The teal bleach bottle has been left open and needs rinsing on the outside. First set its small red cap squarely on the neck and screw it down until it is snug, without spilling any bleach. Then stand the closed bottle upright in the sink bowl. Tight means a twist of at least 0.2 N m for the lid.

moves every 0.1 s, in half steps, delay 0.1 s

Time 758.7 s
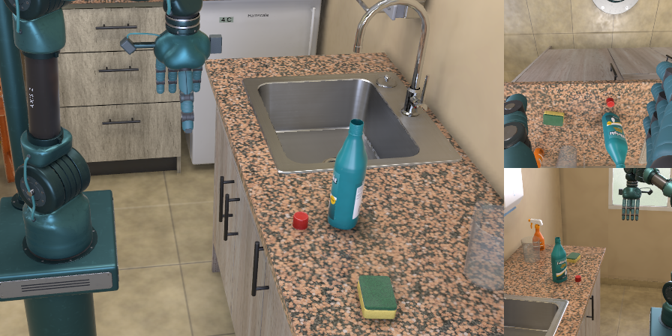C534 R477666552500600500481500598126t500424645i535574647m512574647r488574647l465574647

hold
Ri500503499l500503499
Ri500511495l500511495
Ri500517491l500517491
Ri500521487l500521487
Ri500517489l500517489
Ri500512492l500512492
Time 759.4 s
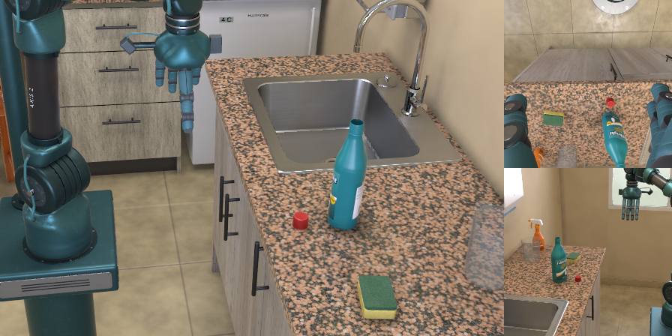C534 R477666552500600500481500598126t500424645i535595635m512574647r488574647l465595635

Ri500507494l500507494
Ri500504496l500504496
hold
R511502506t500504500m500496500r500496500
R526504515498500499500t500507500m500493500r500493500
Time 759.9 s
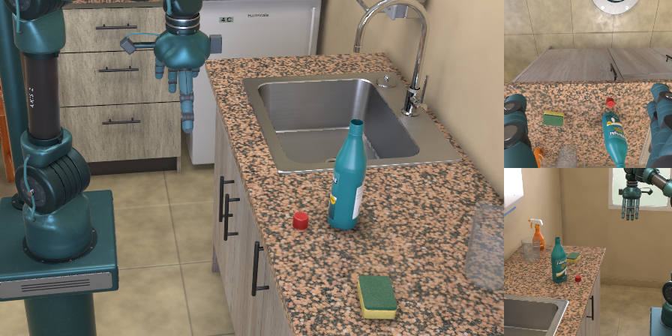C534 R478666552501600500481500598126t500425645i535602629m512573647r488573647l465602629

R551510526498500496500t500510500m500490500r500490500
R572512537t500511500m500490500r500490500
R591516546499502494500t500510499m500490499r500490499
R600518553499502494500t500508499m500489499r500489499
R604518555499504492500t500506500m500489500r500489500
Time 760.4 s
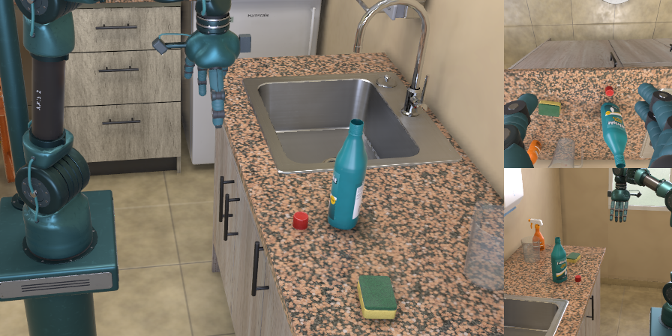C534 R496669561504600498482502598100t500438645i535602629m512557647r488557647l465602629

R606520555499508492500t500506499m500489500r500489500
R606520555500510490500t500507499m500489500r500489500
R606520555502510491500t500508499m500489500r500489500
R608520556502510491500t500509500m500488500r500488500
R606520555503512492500t500510500m500495500r500495500
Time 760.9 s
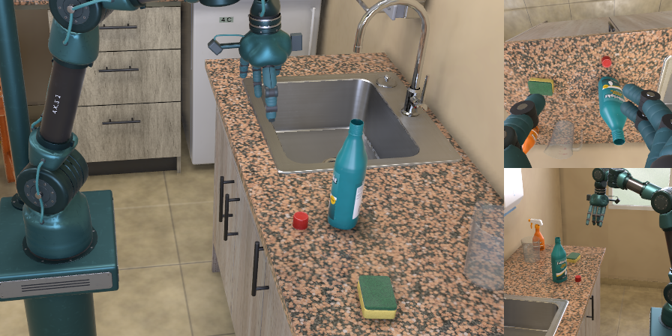C534 R522674575510600498490503599076t500446644i535603629m512541647r488541647l465603629

R606520555503514492500t500511500m500495500r500495500
R608522556503516490500t500511500m500496500r500496500
R606524555503516490500t500511500
R605526554503516492500t500510500
R600528550502510494500t500503500i500500501m500496500r500496500l500500501
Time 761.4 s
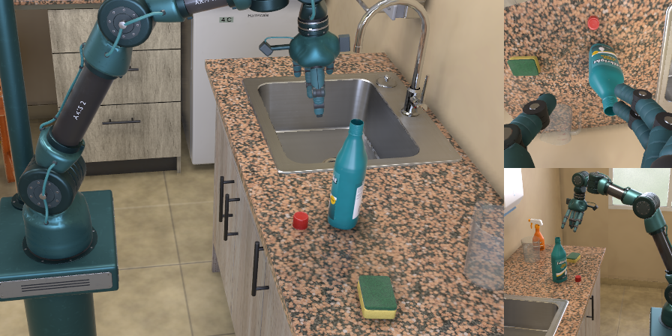C534 R549679588516599499504501600057t500459645i535603629m512535647r488535647l465603629

R591528546501500496500t500510499i500498502m500490499r500490499l500498502
R571526536t500502500i500500501m500501500r500501500l500500501
R549528524500496500500t500504500m500499500r500499500
R524518511t500501500m500505500r500505500
R511510506501498498500
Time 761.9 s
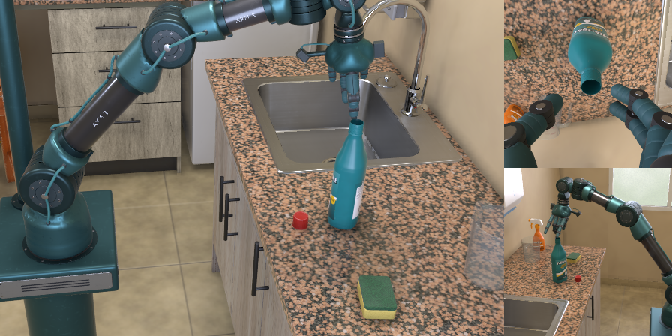C534 R565686596517599499503500600049t500464644i535603629m512532646r488532646l465603629

hold
hold
hold
hold
R500502500
R503516500t500504500m500496500r500496500
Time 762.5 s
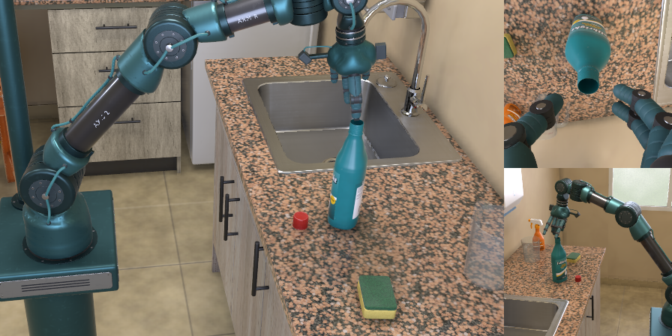C534 R565686596518598500503500600052t500464644i535603629m512534646r488534646l465603629

R504532501t500505500m500495500r500495500
R507546500
R507550500t500502500m500499500r500499500
R508546499t500510498i500497503m500493499r500493499l500497503
R507536500t500501500i500500499m500499500r500499500l500500499
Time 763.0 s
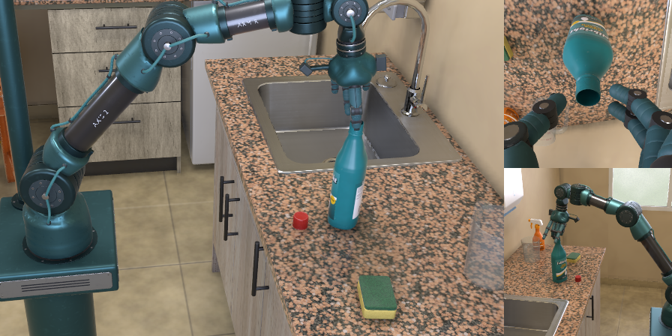C534 R566695596517598500503500600044t500468644i535603629m512530646r488530646l465603629

R504520501t500508498i500498502m500494499r500494499l500498502
Rt500499501i500501499m500501501r500501501l500501499
Ri500503497l500503497
Rt500500501i500503497m500500501r500500501l500503497
Rt500504500i500502498m500495500r500495500l500502498
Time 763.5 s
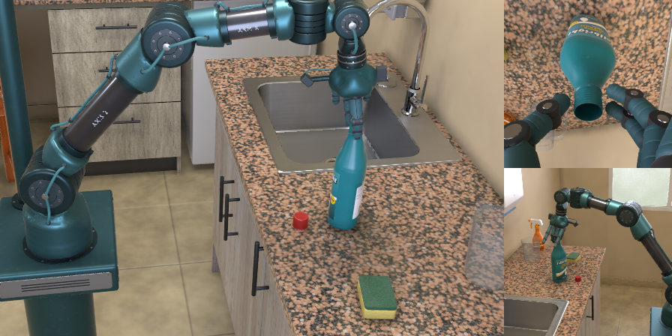C534 R567699596518598500503500600038t500471644i535601631m512527647r488527647l465601631

Rt500508500m500492500r500492500
Rt500511500m500489500r500489500
Rt500503499m500498499r500498499
Rt500510497i500500499m500493497r500493497l500500499
Rt500517493i500497502m500488495r500487495l500497502
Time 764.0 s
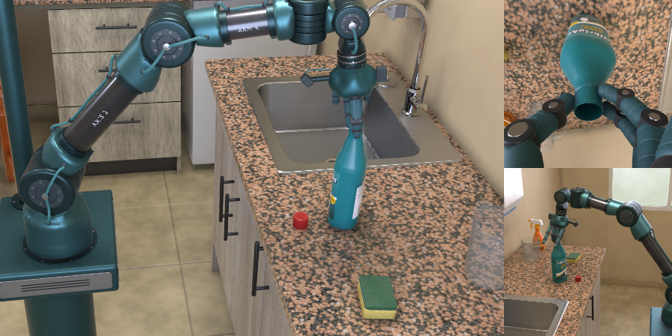C534 R567699596518598500503500600023t500477644i535600632m512519646r488520646l465600632

Rt500522491i500495504m500484494r500482494l500495504
R499500502i500495504l500495504
Rt500521491i500496503m500485495l500496503
hold
Ri500498501l500498501
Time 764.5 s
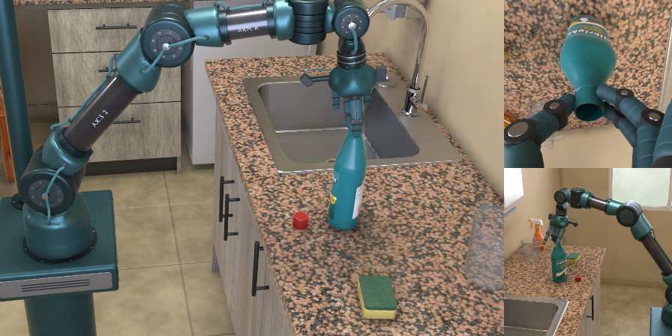C534 R567699596518598500503500600020t500479644i535591639m512516645r488518646l465591639

Ri500498501l500498501
hold
R500492500i500496502l500496502
R500476500i500495503l500495503
R499458504500498500500
R494444511i500496502r500483493l500496502
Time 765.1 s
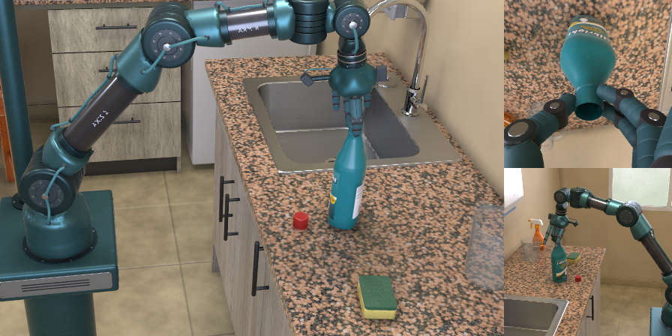C534 R567697596517598500503500600020t500479644i535585642m512517646r488518646l465585642

R488448526500496500500
R482454541500492500500
R473468560500488500500i500497501m500484493l500497501
R464484578500486500500
R461496586500486500500
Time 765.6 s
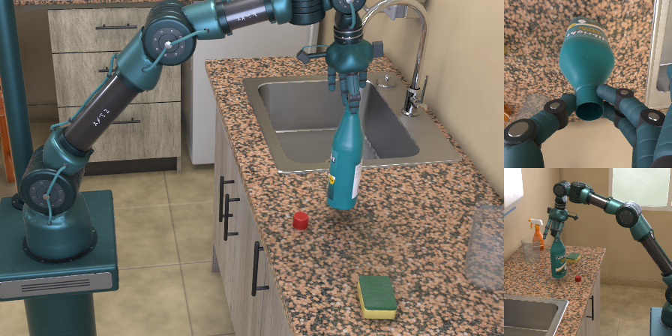C534 R563687606517599501496500600020t500480644i535581644m512517646r488518646l465581644

R463500582500486500500i500498501l500498501
R470510567500486500500
R477520550500490500500
R484528531500494500500
R492534517
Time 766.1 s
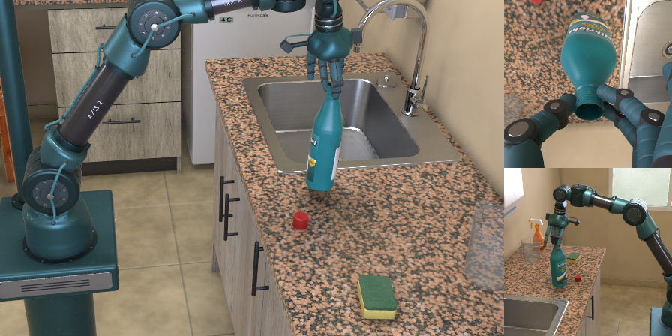C534 R556691623517599503486500599020t500480644i535578645m512517646r488518646l465578645

R497534508500498500500
R498530503
R497518500
R498506499
hold
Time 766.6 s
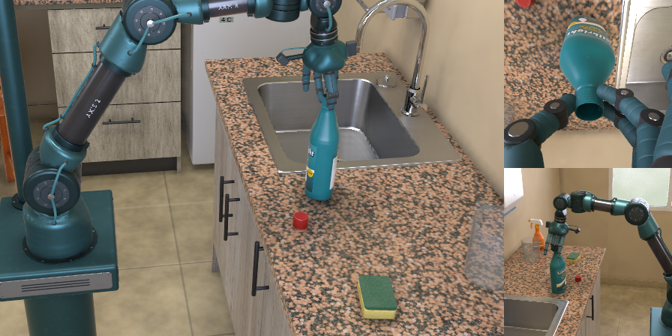C534 R555698624517598503485500599020t500480644i535578645m512517646r488518646l465578645

hold
R500496500
hold
hold
hold
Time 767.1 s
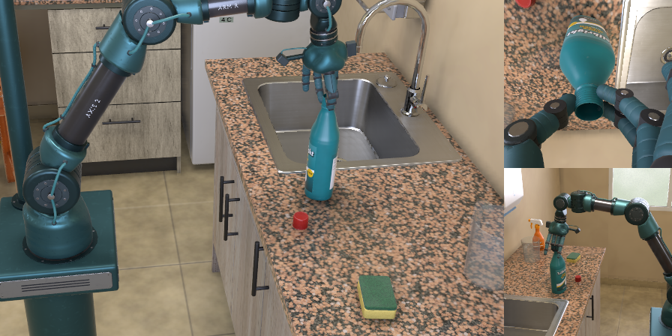C534 R555698624517599503485500599019t500479644i535578645m512516646r488518646l465578645

hold
R500496500
hold
hold
hold
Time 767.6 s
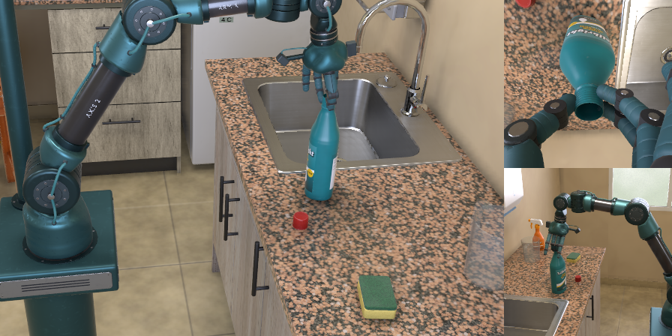C534 R555698624517599503485500599020t500479644i535578645m512516646r488518646l465578645

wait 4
R500500500t500512496m500491497r500491497
Rt500501500m500499500r500499500
Rt500499500m500501500r500501500
hold
Rt500500499m500501500r500501500
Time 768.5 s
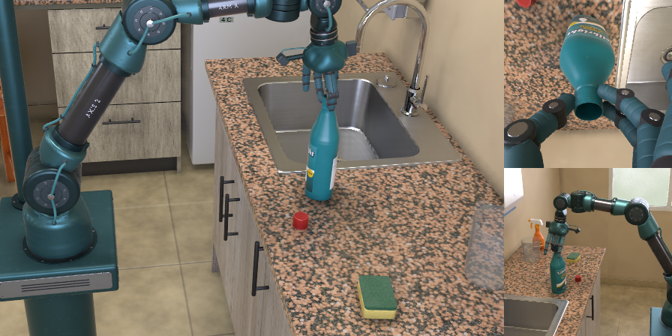C534 R555698624517599503485500599023t500477644i535578645m512518646r488520647l465578645

Rt500500499m500501500
Rt500496500m500505500r500505500
Rt500493500i500512494m500508500r500507500l500512494
Rt500492500i500516491l500516491
Rt500493500i500518488l500518488
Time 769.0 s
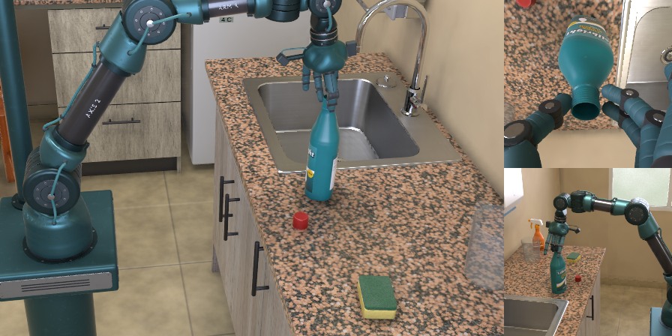C534 R555698624517599503484500599035t500472644i535587641m512524646r488525647l465587641

Rt500497500i500514490l500514490
Rt500501500i500510492l500510492
hold
Ri500502498l500502498
Ri500503497l500503497
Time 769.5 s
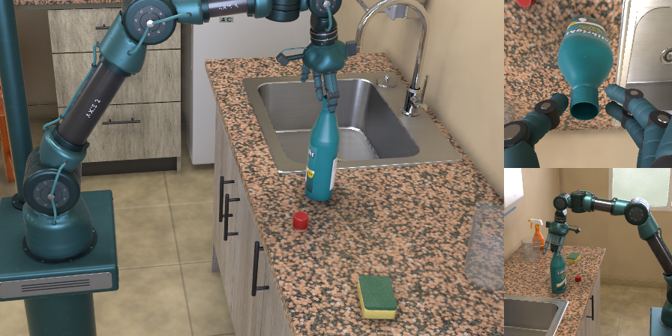C534 R555698624517599503484500599038t500470644i535600632m512526646r488527647l465600632

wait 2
R497486500499494502500t500497500m500504500r500504500
R493470500499488502500t500493500m500508500r500507500
R490456497497486500500t500492500m500508500r500508500
R489452492496484502500t500494500
R485466484496484502500r500503500
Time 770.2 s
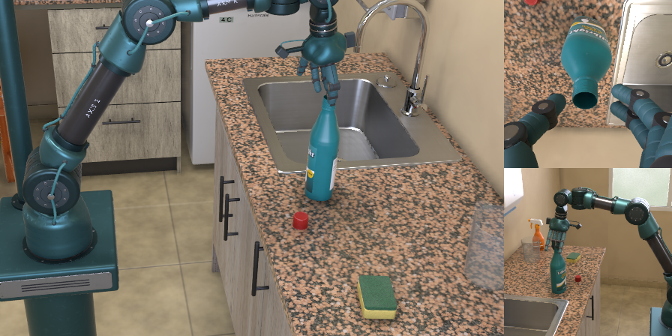C534 R553691623516599502476502597051t500465644i535600631m512534646r488534647l465600631

R478488469498484503500
R469516452495480504500
R465538436494472505500
R462554431494466505500
R464564425494464505500
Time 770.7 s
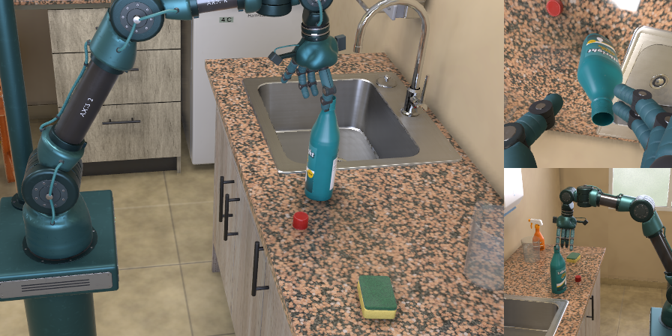C534 R546695611512599501456504590053t500464644i535600631m512535646r488535647l465600631

R466572429495462506500
R469576434495462506500
R477580440495462506500
R484582448495462506500
R492584457497462508500
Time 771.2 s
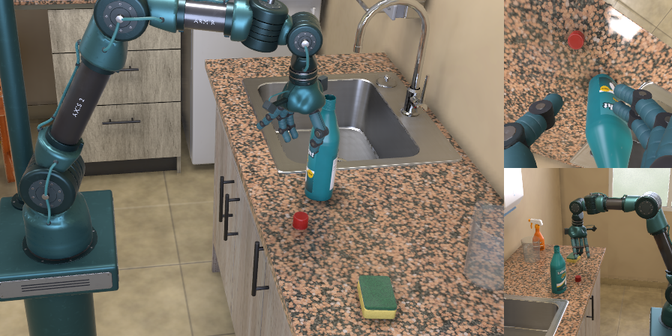C534 R539715595507600500429505570053t500463644i535600631m512535646r488535647l465600631

R496584465498462506500
R502586474498462506500
R509582482498462503500
R514582488499462504500
R515572494499464504500
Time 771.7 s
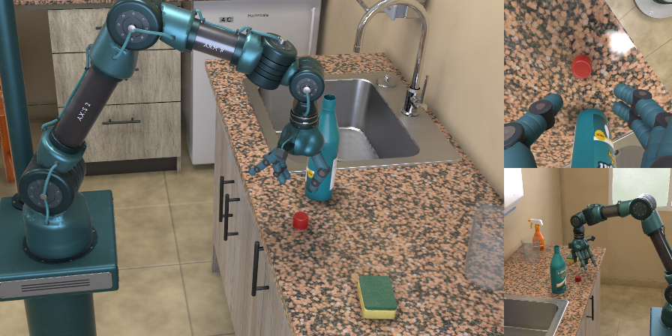C534 R540735589502600500410502543053t500463644i535600631m512535646r488535647l465600631

R514560498499472504500
R512542501499480502500
R507522500500488500500
R503508500
hold
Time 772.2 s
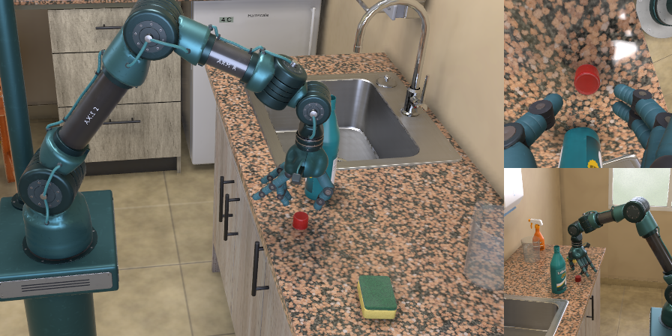C534 R542745589500600500404500528053t500463644i535600631m512535646r488535647l465600631

hold
hold
R500514500t500503500i500502498m500497500r500496500l500502498
R500530500m500498500r500498500
R500544500t500510499i500500499m500493500r500492499l500500499
R500548500t500502500i500503497m500498500r500498500l500503497
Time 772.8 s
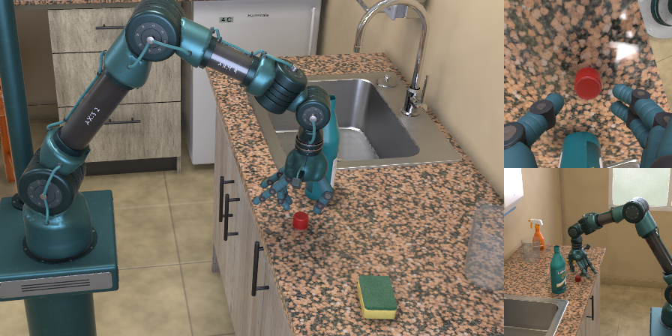C534 R542750589500600500404500528048t500466644i535599632m512532646r488532647l465599632

R502544501t500505500i500503497m500497500r500496500l500503497
R500534500t500499500i500502498m500500501r500501500l500502498
R500516500i500502498l500502498
Rr500501500
R500500500i500506495l500506495
